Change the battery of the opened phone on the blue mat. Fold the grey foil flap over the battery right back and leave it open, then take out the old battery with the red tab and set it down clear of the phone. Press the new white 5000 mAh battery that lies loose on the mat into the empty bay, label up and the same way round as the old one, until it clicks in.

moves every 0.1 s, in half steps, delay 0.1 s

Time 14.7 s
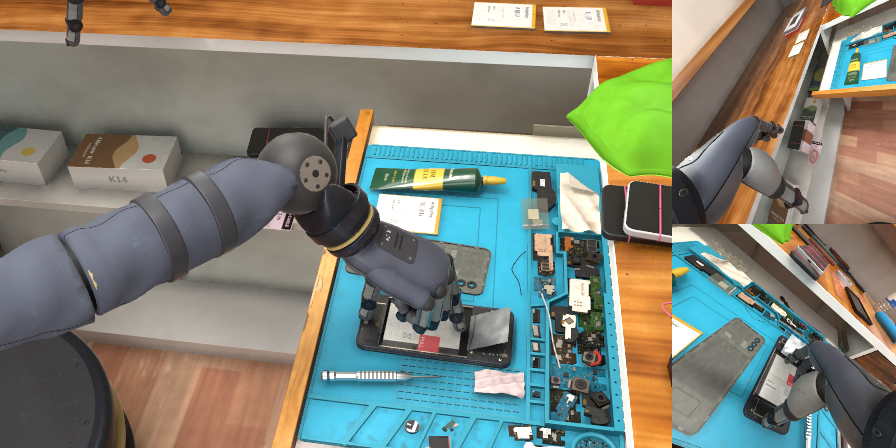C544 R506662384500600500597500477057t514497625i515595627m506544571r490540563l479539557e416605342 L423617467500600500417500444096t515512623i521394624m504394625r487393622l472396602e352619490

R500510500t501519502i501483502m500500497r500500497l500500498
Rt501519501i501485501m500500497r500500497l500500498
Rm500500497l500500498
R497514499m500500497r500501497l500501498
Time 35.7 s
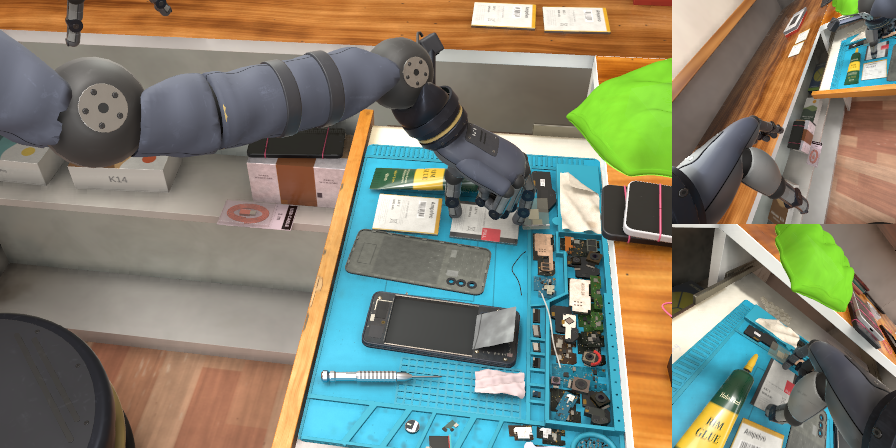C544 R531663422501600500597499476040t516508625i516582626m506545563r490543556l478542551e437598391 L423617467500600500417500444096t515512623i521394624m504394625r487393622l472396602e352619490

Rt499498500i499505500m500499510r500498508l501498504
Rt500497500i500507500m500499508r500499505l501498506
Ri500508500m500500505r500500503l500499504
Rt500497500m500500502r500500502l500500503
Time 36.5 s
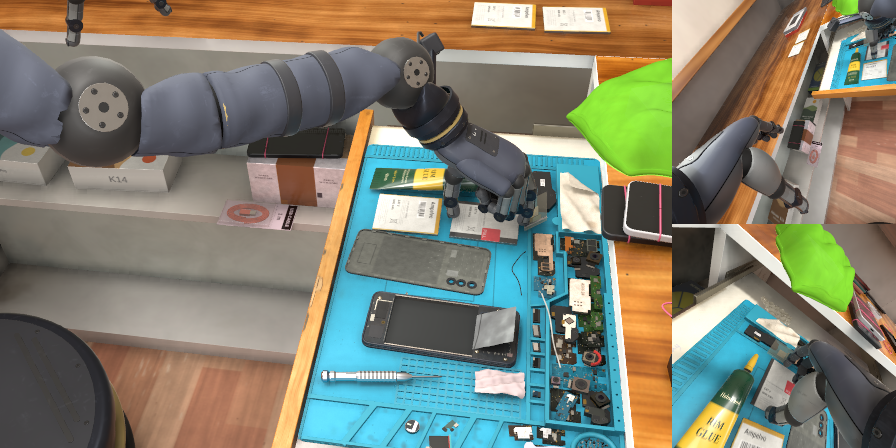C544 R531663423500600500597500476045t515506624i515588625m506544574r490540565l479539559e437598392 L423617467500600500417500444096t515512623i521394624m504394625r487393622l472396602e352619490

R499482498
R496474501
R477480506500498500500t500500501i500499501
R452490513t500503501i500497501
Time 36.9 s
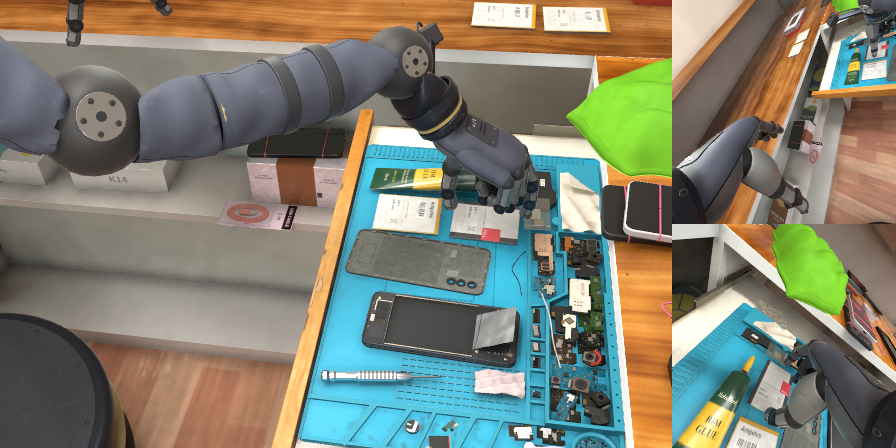C544 R531659423500600500597500476048t515504624i515590625m506544574r490540566l478539560e437599389 L423617467500600500417500444096t515512623i521394624m504394625r487393622l472396602e352619490

R429498516500496500500i500496500e469540447
R420498520500494500500e467538448
R428504519i500499500
R446510515501498502500
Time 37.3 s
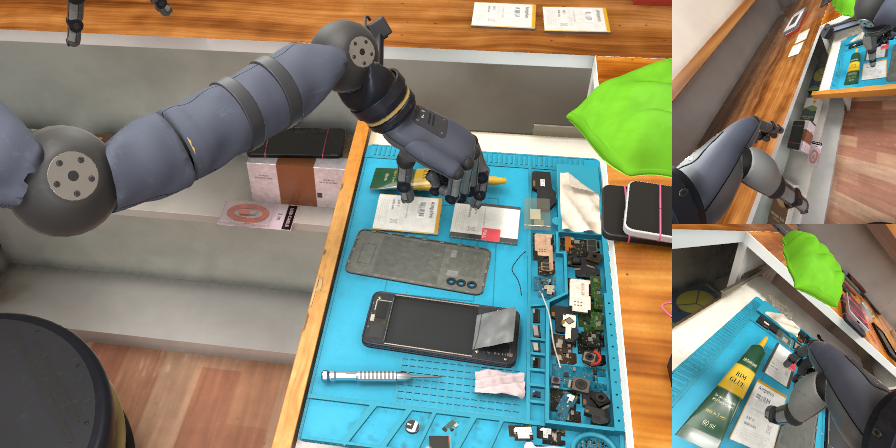C544 R516659426501600500598499479043t515507625i515586625m506544574r490540566l478539560e430607379 L423617467500600500417500444096t515512623i521394624m504394625r487393622l472396602e352619490

R465512510501498502500
R477512506
R486506503
R494502502
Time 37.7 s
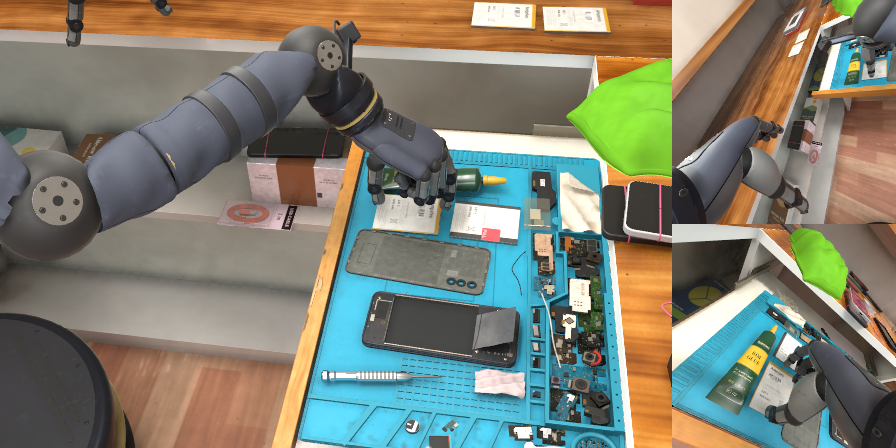C544 R509661428500600500598500480043t515507625i515587625m506544574r490540566l478539560e426611376 L423617467500600500417500444096t515512623i521394624m504394625r487393622l472396602e352619490

hold
hold
R502504499
R502510499
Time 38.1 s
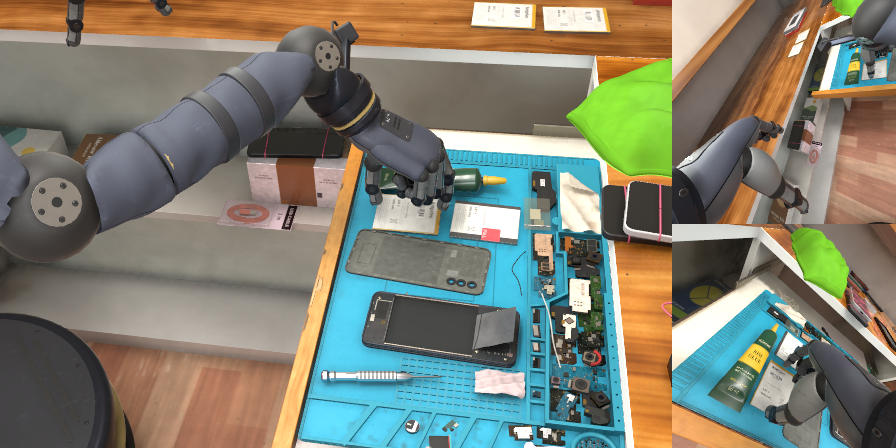C544 R508661428500600500598500480043t515507625i515587625m506544574r490540566l478539560e426611376 L423617467500600500417500444096t515512623i521394624m504394625r487393622l472396602e352619490

R502512499
R500510500
R500508500
hold
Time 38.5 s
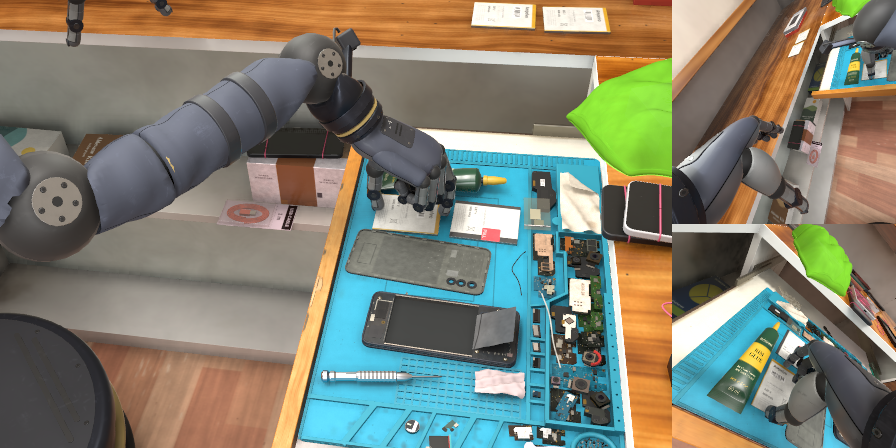C544 R509663428500600500598500480043t515507625i515587625m506544574r490540566l478539560e426611376 L423617467500600500417500444096t515512623i521394624m504394625r487393622l472396602e352619490

R498504501t500502500i500497500
Rt500506500i500492500m500500498r500500498l500501498
Rt500507500m500500497r500500497l501500497
Rt501509500i501492500m500500497r500500497l501500497
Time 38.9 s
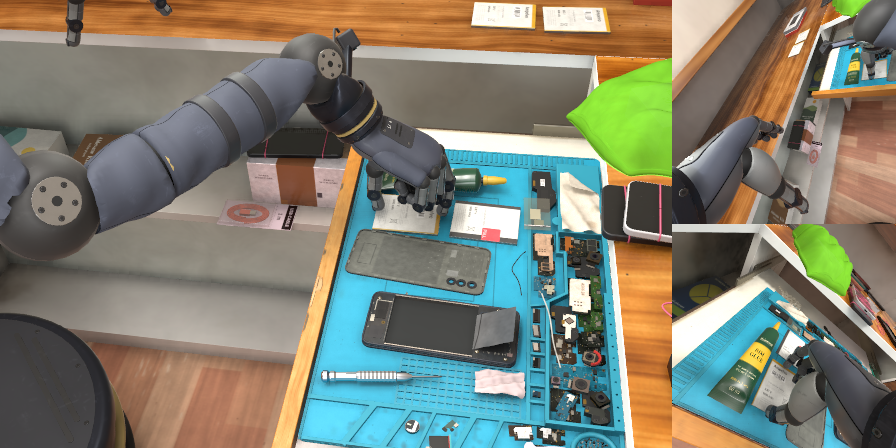C544 R509663428500600501598500480041t515508625i515583625m506544573r490540565l478539558e426611377 L423617467500600500417500444096t515512623i521394624m504394625r487393622l472396602e352619490

Rt501509500i501492500m500500497r500500497l501501498
Rt501511499i501491499m500500497r500500497l500500498
Rt501512499i501489499m500500497r500500497l500500498
Rt501514499i501488499m500500497r500500497l500500498
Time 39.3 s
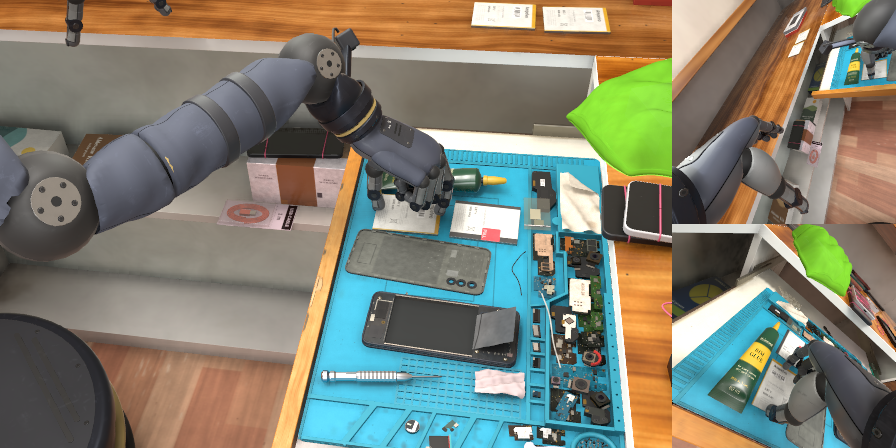C544 R509663428500600500598500480040t515508624i515582625m506544569r490540561l479540555e426611377 L423617467500600500417500444096t515512623i521394624m504394625r487393622l472396602e352619490

Rt501515499i501487499m500500497l501501498
Rm500500497r500501498l500501498
hold
R500504500m500501498r500501498l500501498
R500494500
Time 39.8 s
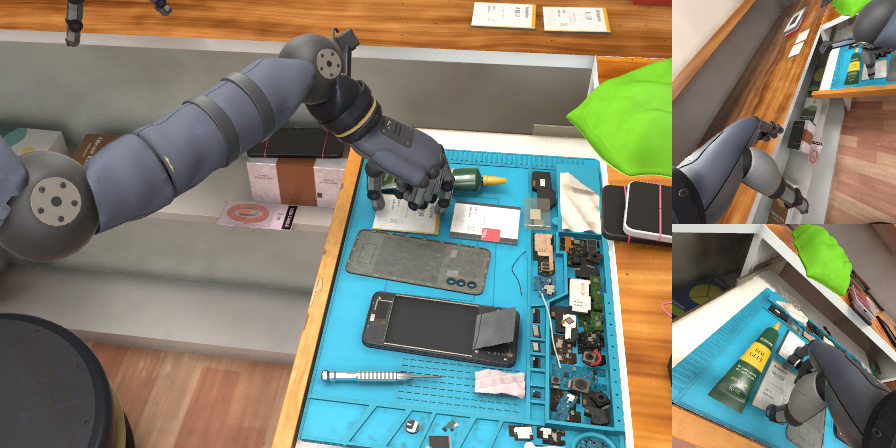C544 R509663428500600500598500480040t515508624i515582625m506544565r490541558l479541553e426611376 L423617467500600500417500444096t515512623i521394624m504394625r487393622l472396602e352619490

R499482498
R501466496m500501499r499502499
R502458487500502500500
R502464459
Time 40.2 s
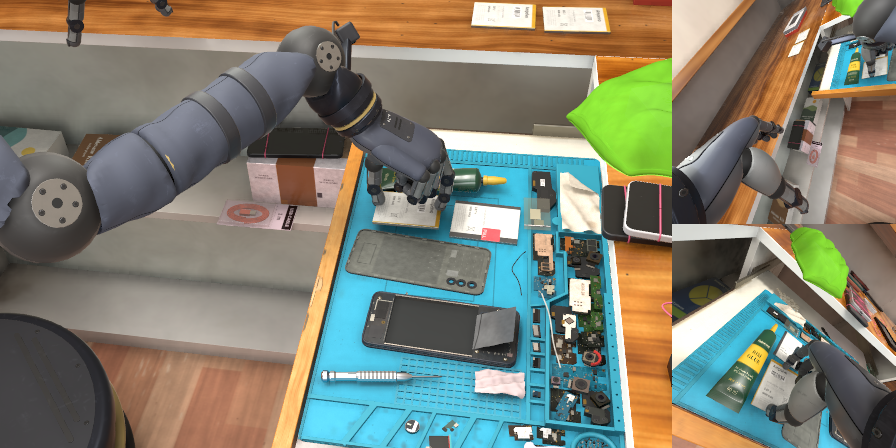C544 R509660428500600500598500480040t515509624i515582626m506545563r490542556l479541551e426611375 L423617467500600500417500444096t515512623i521394624m504394625r487393622l472396602e352619490

R503478429500502500500
R505488405
R506494396500502500500e489484421
R505498394500504500500e487480422
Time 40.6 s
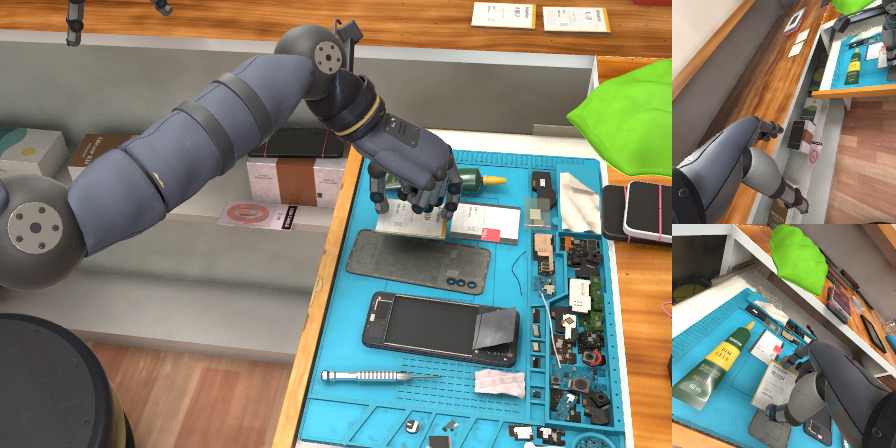C544 R509654414500600500598500479040t515509624i515582626m506546563r490543556l478541551e425609364 L423617467500600500417500444096t515512623i521394624m504394625r487393622l472396602e352619490

R504500397500504500500
R504502409
R504506427500502500500
R503514448
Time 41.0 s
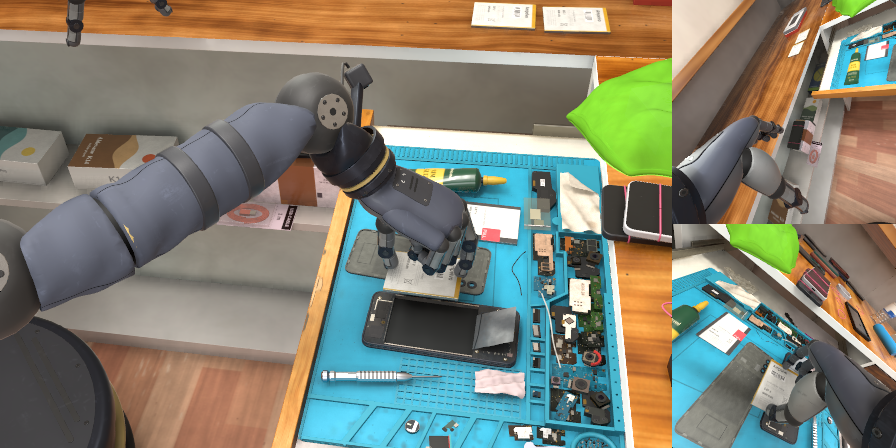C544 R510654393500600500597500477040t515509624i515582626m506546563r490543556l478541551e422605349 L423617467500600500417500444096t515512623i521394624m504394625r487393622l472396602e352619490

R501522468
R502520480498502501500
R500516489
R501508496
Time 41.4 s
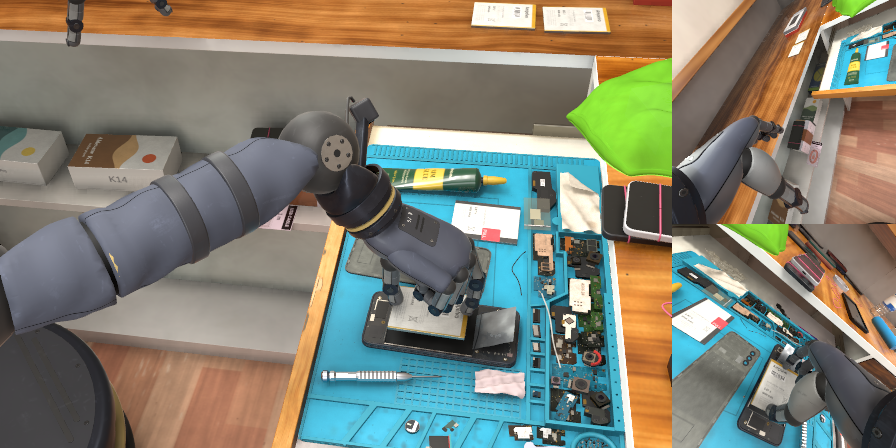C544 R511658384500600500597500476040t515509624i515582626m506546563r490543556l478541551e420604345 L423617467500600500417500444096t515512623i521394624m504394625r487393622l472396602e352619490

hold
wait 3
R498502501
R498506501502498499500
R498510501
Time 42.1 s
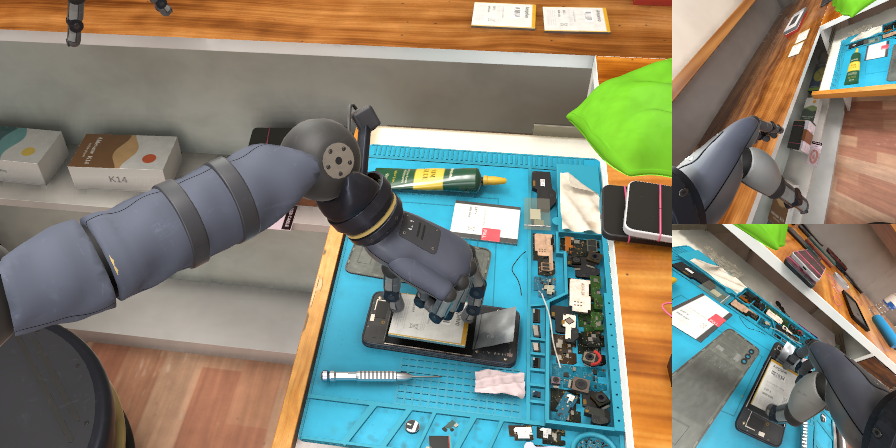C544 R511660384500600500597500475040t515509624i515582626m506546563r490543556l478541551e420605345 L423617467500600500417500444096t515512623i521394624m504394625r487393622l472396602e352619490

R500510500
R500508500
R500506500
R498504501
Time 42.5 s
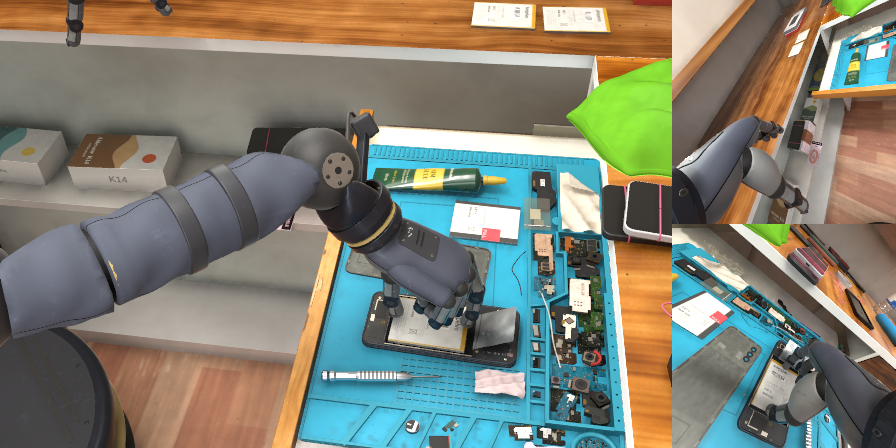C544 R511662384500600501597500476040t515509624i515582626m506546563r490543556l478541551e419605346 L423617467500600500417500444096t515512623i521394624m504394625r487393622l472396602e352619490

R498504501
R500504500
R500506500i501487499
R500510500t500511499i500491499m500499502r500499502l500500501
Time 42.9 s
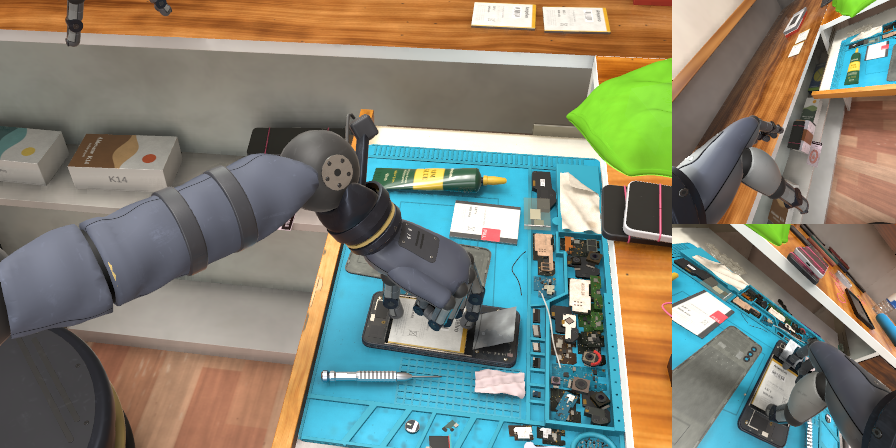C544 R511662384500600501597500476040t515509624i515582626m506546563r490543556l478541551e419605346 L423617467500600500417500444096t515512623i521394624m504394625r487393622l472396602e352619490

R498514501t500505500i500497500m500498507r500498506l501499503
R498518501t500501500i500502500m500499507l501498507
R498520501t500501500i500503500m500499508l500499504
R498522501m500500506r500500502
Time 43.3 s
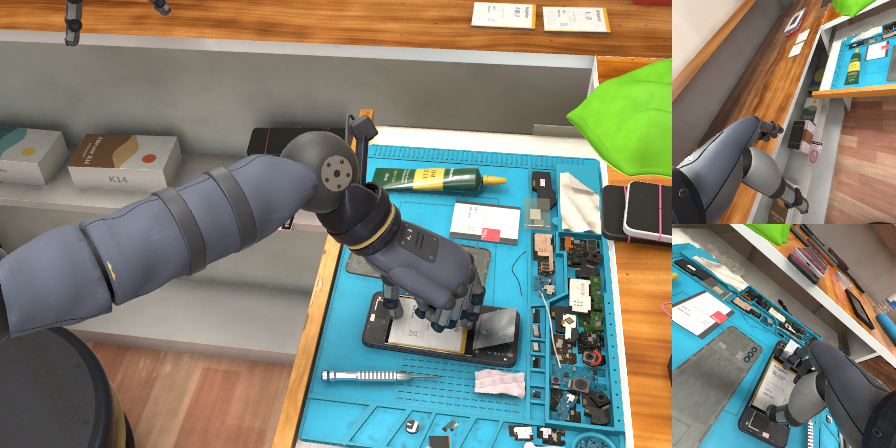C544 R511662384501600501597499476040t515508624i515582625m506544570r490541561l479540556e419606346 L423617467500600500417500444096t515512623i521394624m504394625r487393622l472396602e352619490

R497524499i500504500r500500502l500500502
R497524499m500500501r500500502
Rt501502500r500500502
Ri501505500r500500502l500500501
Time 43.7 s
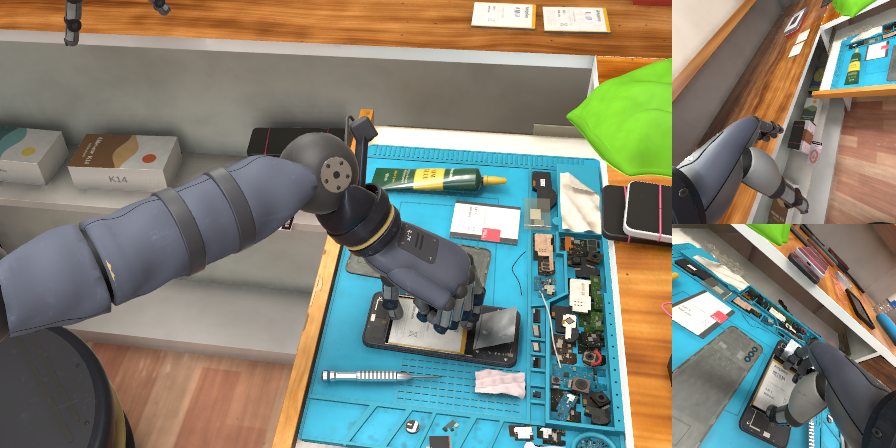C544 R511663384501600501597499476040t514508624i515582625m506543574r490541564l478540558e419606346 L423617467500600500417500444096t515512623i521394624m504394625r487393622l472396602e352619490

Rt502502501
Ri501506501
R499512498
R499502498
R500490500
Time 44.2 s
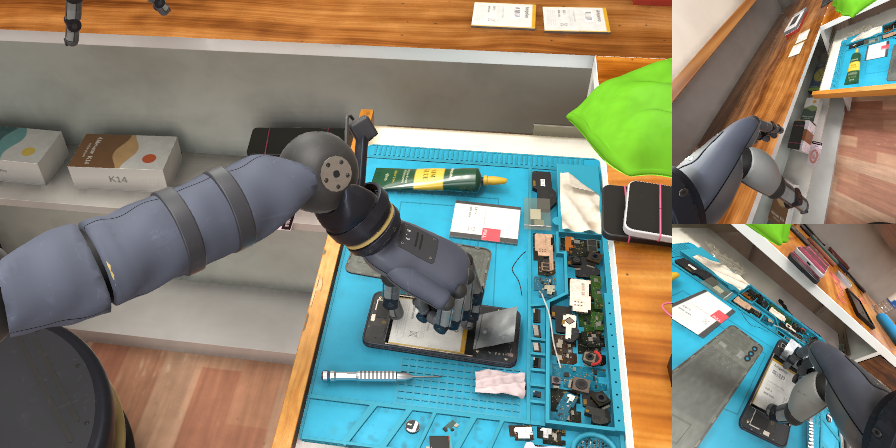C544 R511662384501600501597500476040t515509625i515584626m506543574r490541565l478540559e419606346 L423617467500600500417500444096t515512623i521394624m504394625r487393622l472396602e352619490

R500476500t500503500i500498500
R500460500t500508499i500489499m500500498r500500499l501500499
R496452499t500509499i500487499m500500497r500500498l501500498
R487442500t500501500i500497500m500500498
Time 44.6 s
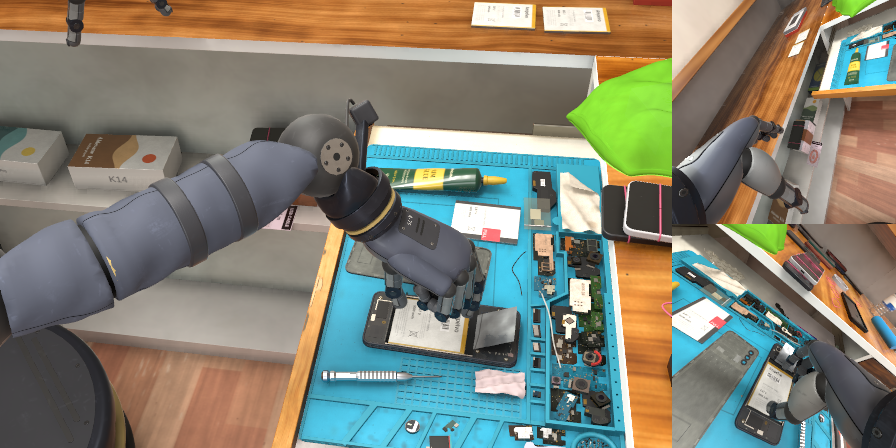C544 R511656384500600501597500476032t516514624i516580626m506543573r490541565l479540559e419604345 L423617467500600500417500444096t515512623i521394624m504394625r487393622l472396602e352619490

R477434502t499487501i499513501m500500501r500500501l500500501e502474470
R472432504t499479500i499521500m500500502e499472468
R470440504t500483499i500517499m500500502r500500502
R473456503
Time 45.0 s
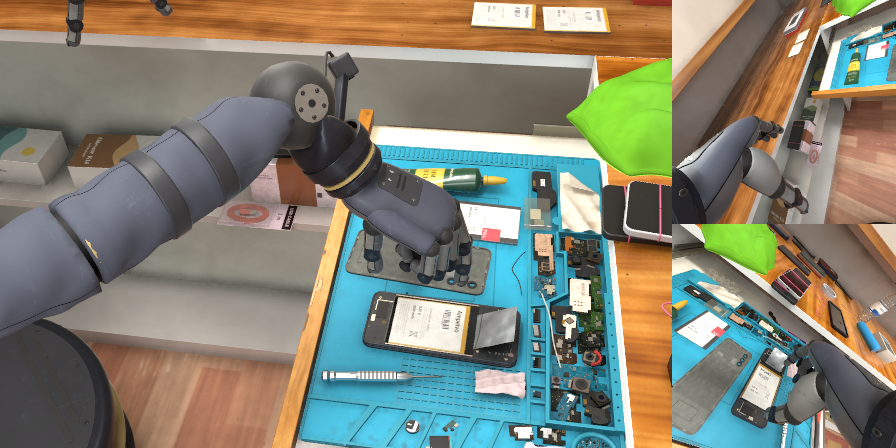C544 R506643385501600501597499476052t515501625i515593626m506543573r490541565l479540559e419600339 L423617467500600500417500444096t515512623i521394624m504394625r487393622l472396602e352619490

R482470502t500496500
R490484501
hold
hold
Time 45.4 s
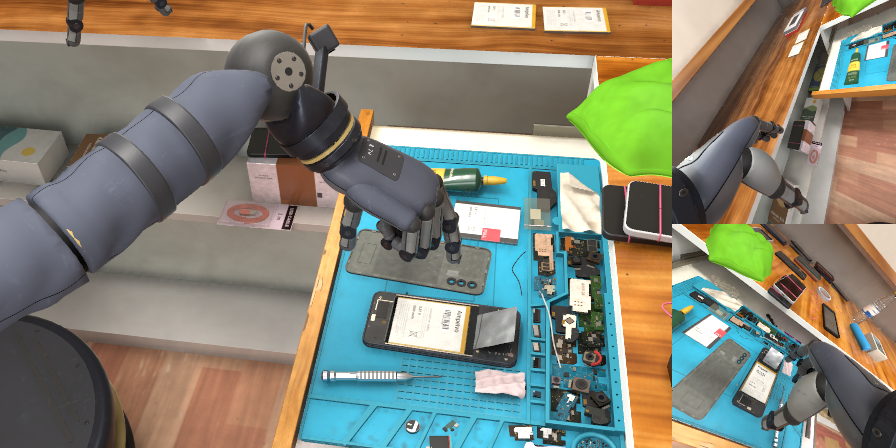C544 R503637385500600501597500476061t515495624i515598625m506543574r490541566l479540559e419597336 L423617467500600500417500444096t515512623i521394624m504394625r487393622l472396602e352619490

hold
hold
hold
hold
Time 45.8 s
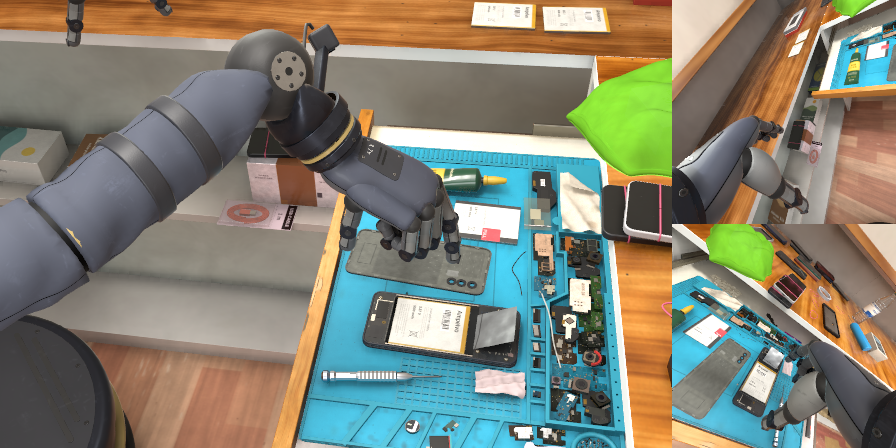C544 R503637385500600501597500476061t515495625i515598625m506543574r490541566l479540559e419597336 L423617467500600500417500444096t515512623i521394624m504394625r487393622l472396602e352619490

hold
hold
hold
hold
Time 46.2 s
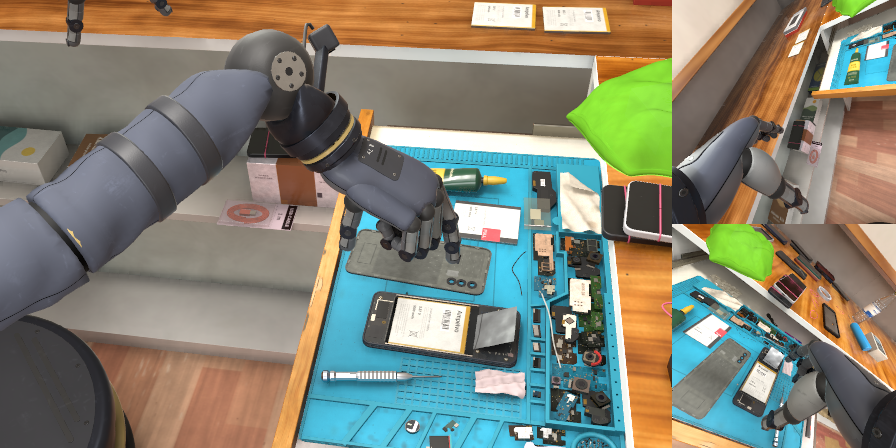C544 R503637385500600501597500476061t515495625i515598625m506543574r490541566l479540559e419597336 L423617467500600500417500444096t515512623i521394624m504394625r487393622l472396602e352619490

done
